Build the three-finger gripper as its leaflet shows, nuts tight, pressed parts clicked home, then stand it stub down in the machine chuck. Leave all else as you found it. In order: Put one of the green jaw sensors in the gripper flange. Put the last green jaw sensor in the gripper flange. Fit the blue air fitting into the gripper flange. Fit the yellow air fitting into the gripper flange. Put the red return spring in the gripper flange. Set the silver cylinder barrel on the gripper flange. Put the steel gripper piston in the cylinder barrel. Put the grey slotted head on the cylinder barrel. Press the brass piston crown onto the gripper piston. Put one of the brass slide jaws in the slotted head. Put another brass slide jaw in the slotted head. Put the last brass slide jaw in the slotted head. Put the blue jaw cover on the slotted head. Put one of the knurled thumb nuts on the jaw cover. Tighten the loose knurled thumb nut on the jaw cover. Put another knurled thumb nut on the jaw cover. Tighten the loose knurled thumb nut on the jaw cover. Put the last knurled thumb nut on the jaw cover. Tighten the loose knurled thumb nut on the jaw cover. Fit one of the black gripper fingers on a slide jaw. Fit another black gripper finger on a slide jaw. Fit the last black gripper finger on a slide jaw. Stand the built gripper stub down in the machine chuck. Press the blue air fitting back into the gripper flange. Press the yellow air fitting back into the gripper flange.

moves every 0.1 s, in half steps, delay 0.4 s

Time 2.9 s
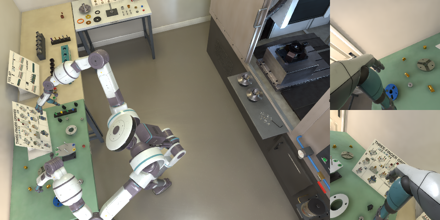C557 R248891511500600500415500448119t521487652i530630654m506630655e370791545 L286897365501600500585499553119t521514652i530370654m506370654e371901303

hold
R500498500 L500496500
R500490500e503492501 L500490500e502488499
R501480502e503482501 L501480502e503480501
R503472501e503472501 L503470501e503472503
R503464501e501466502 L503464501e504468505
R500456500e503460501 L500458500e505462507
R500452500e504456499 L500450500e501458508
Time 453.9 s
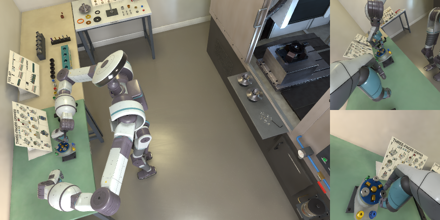C557 R281911450500600499400500506016t522532653i523581655m509555589e284857562 L303902369500600500535499406019t522469653i523415655m509445593e409808317

Ri500495500
Ri500498500
Rt500506499i501496498m500500499
Rt500512498i501492497m500500496
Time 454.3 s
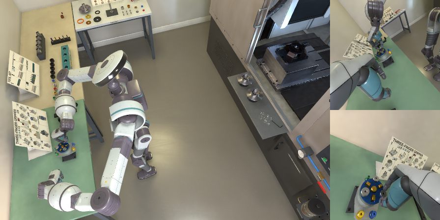C557 R281911450500600499400500506012t522534653i524578655m509554593e284857562 L303902369500600500535499406019t522469653i523415655m509445593e409808317

Rt501516497i502487496
Rm500500496
Ri502487496m500500496
Rm500500496
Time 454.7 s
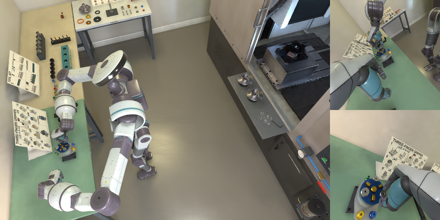C557 R281911450500600499400500506011t522534653i524575655m509554593e284857562 L303902369500600500535499406019t522469653i523415655m509445593e409808317

R500500500500504500500m500500496
R500500500500516500500m500500496
R500500500500528500500e499510470
R502500499500534500500m500500496e491498463
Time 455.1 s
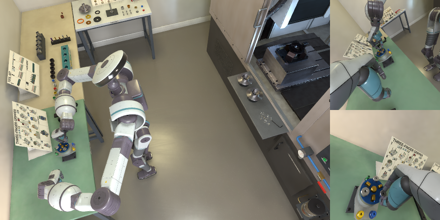C557 R281911450500600499400500506009t521536653i524575655m509554587e284857562 L304902369500600500535499406019t522469653i523415655m509445593e410808317

R501500497500536500500e487488458
R501500497502538499500t504513497i502488496m500501497e486480454
R501498497502534499500e480460456
R500500500503520501500t507513497i502488496
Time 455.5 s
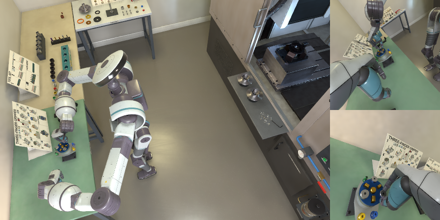C557 R281911450500600498402500520008t520536653i524574654m509554583e285859559 L304901369500600499535499406019t522469653i523415655m509445593e409808317

Rm500501499e493482488
hold
hold
R499500498t509514497
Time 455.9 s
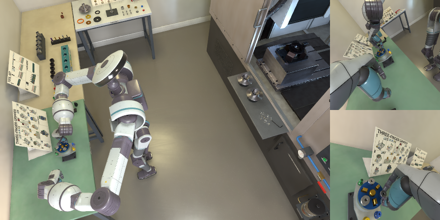C557 R282911450499600498410500543008t517536653i524574654m509555579e281854551 L303901369500600499535499406019t522469653i523415655m509445593e409808317

hold
Rt506509498i501493498
Rt501502500i500498500
Rt500499500i500501500
hold
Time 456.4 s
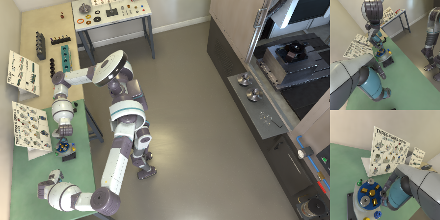C557 R282911450499600499410499544009t517536653i524574654m509556578e281852549 L304902369500600499535499406019t522469653i523415655m509445593e409808317

Rt501499500
Rt501499500i500501500
Rt501497500i499504500
Rt503494500i499509500m500499505
Rt504495500i499508500m500498509
Rt503499500i499505500m500498509
Rm499500508
Rt501502500m499500506
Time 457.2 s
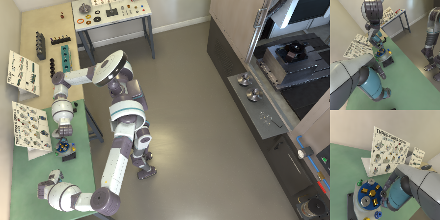C557 R281911450499600499410499544013t517533653i524577655m509556578e281852549 L303902369500600500535499406019t522469653i523415655m509445593e409808317

R500494500m500500503
R499476503m500500502e492476501
R494460511e485448510
R483458537e484420536
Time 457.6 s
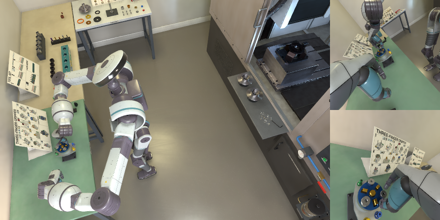C557 R281911450499600499410499544020t520530653i523585655m509554588e281852549 L303902369500600500535499406019t522469653i523415655m509445593e409808317

R470472564e489406563
R461500580e494402576
R459524585e504432580
R458536584e515472587
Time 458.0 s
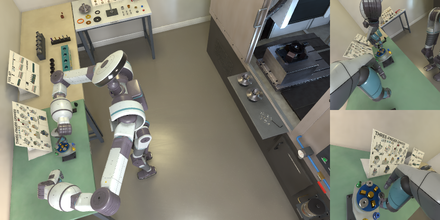C557 R281906451498600499410499544019t521530653i523585655m508554592e279846550 L303902369500600500535499406019t522469653i523415655m509445593e410808317

R458536584e524496587
R460538583e528502586
R461536585e531502582
R459536585e532500580
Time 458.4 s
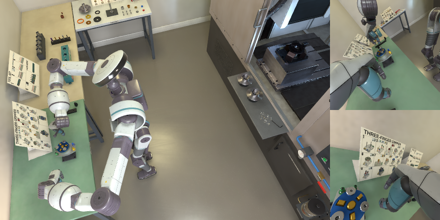C557 R274906466499600499410499544019t521531653i523585655m508554592e278829564 L304902369500600500535499406019t522469653i523415655m509445593e409808317

R459538585e535502576
R458538584e541514576
R458536584500500500500
R459538585
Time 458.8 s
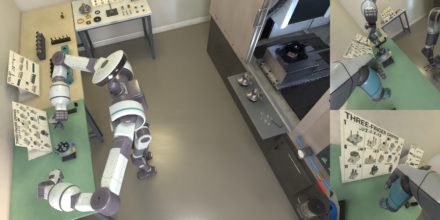C557 R265914484499600499410500544019t521531653i523585655m508554592e284828582 L303902369500600500535500406019t522469653i523415655m509445593e410808317

R461536580
R466532572e532498547
R472526559
R480518541
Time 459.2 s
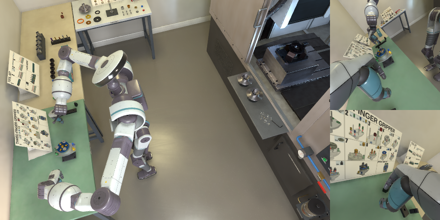C557 R256921501500600500410500544019t521531653i523585655m508554592e292830598 L303901369500600500535500406019t522469653i523415655m509445593e410808317

R487512527
R494506511
hold
R500500500
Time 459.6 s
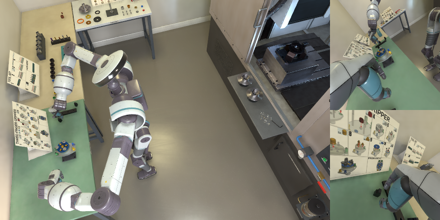C557 R249928517500600500410500544019t521531653i523585655m508554592e299830609 L303902369500600500535499406019t522469653i523415655m509445593e410808317

hold
hold
R495506493500502500500
R490514485
R488522481502502499500
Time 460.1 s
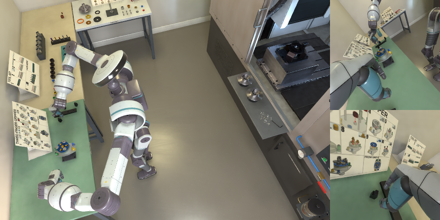C557 R247930520500600500410500544019t521531653i523585655m508554592e301831611 L303902369500600500535499406019t522469653i523415655m509445593e410808317

R488524481502502499500
R493524488
R495522493500502500500
R497518499e494502491
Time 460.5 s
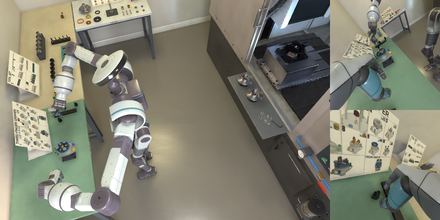C557 R246932518500600500411500545019t521531653i523585655m508554592e300832609 L304902369500600499535499406019t522469653i523415655m509445593e409808317

R500512500
hold
hold
hold
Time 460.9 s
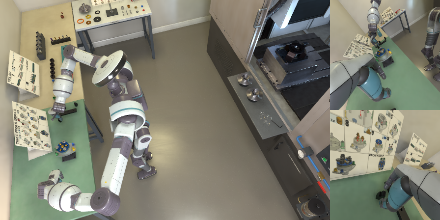C557 R245936516500600500411500546019t521531653i523585655m508554592e297835605 L303902369500600500535499406019t522469653i523415655m509445593e409808317

hold
Rt501501500i500499500
Rt500505500i500496500
hold
Rt500504500i500496500
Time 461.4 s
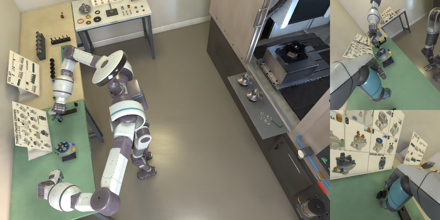C557 R245938516500600500411500546019t521531653i523585655m508554592e296835604 L303902369500600500535499406019t522469653i523415655m509445593e409808317

Rt500504500i500496500
Ri500496500
Rt500503500i501496500
Rt500504500i501496500
Rt500504500i501496500
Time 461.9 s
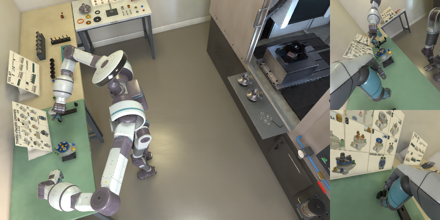C557 R245938516500600500411500546012t521535653i523581655m508554592e296835604 L303902369500600500535499406019t522469653i523415655m509445593e409808317

Rt500504500i500496500
Rt500501500i500499500
Rt500504498i500495498m500500498
Rt501508497i501492497m500500496
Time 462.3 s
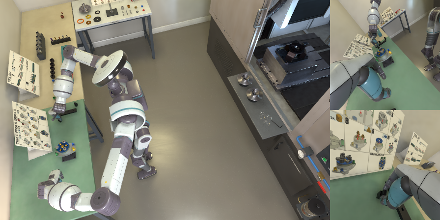C557 R245938516500600500411500546006t521539653i524576655m508554592e296835604 L303902369500600500535499406019t522469653i523415655m509445593e409808317

Rt501509497
Rm500500496
R500496500m500500496
R500490500i501492498m500500496
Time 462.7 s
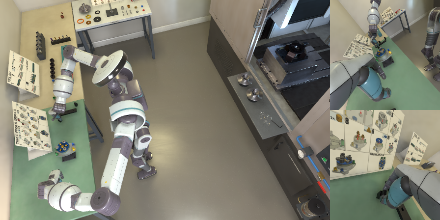C557 R245938516500600500411500546004t521540653i524575655m508554591e296835604 L304902369500600500535499406019t522469653i523415655m509445593e410808317

R500478500m500500496
R501464497500498500500
R506444483500492500500m500500496
R514434466500484500500e496468501
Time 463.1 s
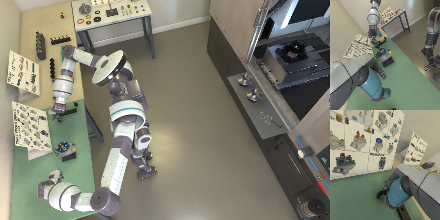C557 R245938516500600500411500546003t522541652i524574654m508554586e296834604 L303902369500600500535499406019t522469653i523415655m509445593e409808317

R521442451500476500500m500501497
R527456438500470500500
R529466432501466497500
R527466433500464500500e484482483
